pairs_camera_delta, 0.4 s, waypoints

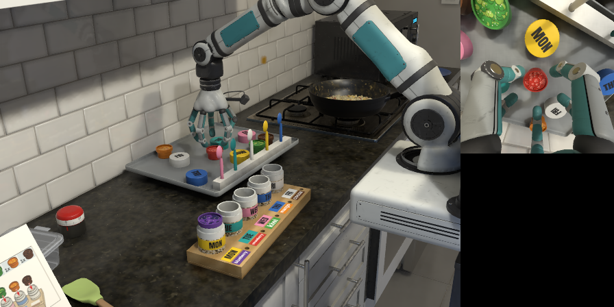R -50 -47 1480, 4 93 38, -91 19 -37, 74, tips 0 -45 146, 43 -14 147, 27 37 147, -26 36 147, -43 -14 147. Base. Camera 616, -4 -92 -38

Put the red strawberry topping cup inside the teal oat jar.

position x=+0 y=+0 z=+4 rotation rx=+0.5 ry=+0.2 rz=+0.1 thumb thumb_x=+0 thumb_y=+0 thumb_z=+0 index index_x=+0 index_y=+0 index_z=+0 middle middle_x=+0 middle_y=+0 middle_z=+0 ring ring_x=+0 ring_y=+0 ring_z=+0 little little_x=-1 little_y=+0 little_z=+0 | base forward=+0 left=+0 turn_left=+0.0
